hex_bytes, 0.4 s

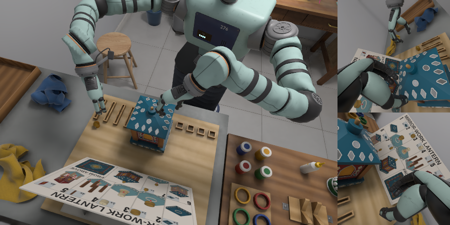R -190 549 338, 1 100 0, 24 0 -97, 35, tips 12 16 104, 18 64 105, 4 63 105. L 39 490 294, -1 100 0, 95 1 30, 35, tips 12 -16 104, 18 -63 106, 3 -63 105. Base. Camera 1543, 6 87 50, 100 -7 0

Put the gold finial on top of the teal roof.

5F4775BD58117F9C0F90280080080080080080080080080069D9A989F8068067A0916800800800800800800800800800800800800
